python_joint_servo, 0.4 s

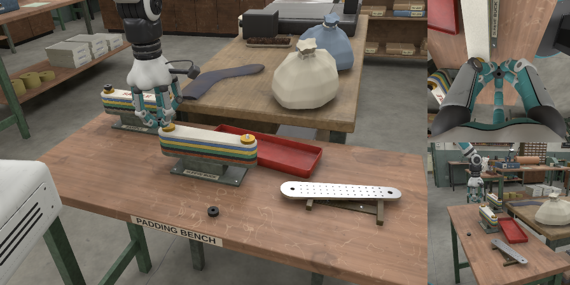R joints 13 29 112 0 38 -131, 541 -110 965, 0 -1 -100, -47 88 -1, 18, tips 0 -17 146, 17 -5 146, 11 14 146, -9 13 146, -16 -6 145. Torso joints 753. Base. Camera -136 -369 1333, 83 17 -53, 16 -99 -6
arm.servo_j([0.225, 0.513, 1.954, -0.005, 0.667, -2.282])
arm.gripper.move(0.018)
arm.move_thumb(0.000, -0.017, 0.146)
arm.move_index(0.017, -0.005, 0.146)
arm.move_middle(0.011, 0.014, 0.146)
arm.move_ring(-0.009, 0.013, 0.146)
arm.move_little(-0.016, -0.006, 0.145)
torso.move(0.753)
base.move(0.000, 0.000, 0.000)

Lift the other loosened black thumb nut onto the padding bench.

arm.servo_j([0.259, 0.473, 2.156, -0.004, 0.510, -1.458])
arm.gripper.move(0.003)
arm.move_thumb(0.000, 0.003, 0.133)
arm.move_index(-0.010, 0.003, 0.127)
arm.move_middle(-0.004, -0.010, 0.127)
arm.move_ring(0.006, -0.010, 0.127)
arm.move_little(0.008, 0.004, 0.128)
